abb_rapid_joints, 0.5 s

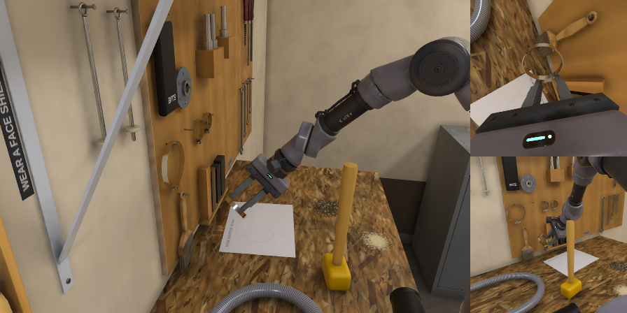R joints 70 54 81 68 26 -3, 358 -625 150, 54 -42 -73, 44 -60 67, 33. Torso joints 286. Camera 788 59 636, -48 -78 -39, -85 53 -1
MoveAbsJ [70.0,54.1,81.1,67.8,25.8,-2.8], vmax, fine, tool0;
g_MoveTo 32.7;
Set_torso [285.5];

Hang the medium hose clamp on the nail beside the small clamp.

MoveAbsJ [68.9,47.9,87.6,87.4,24.8,18.4], vmax, fine, tool0;
g_MoveTo 0.3;
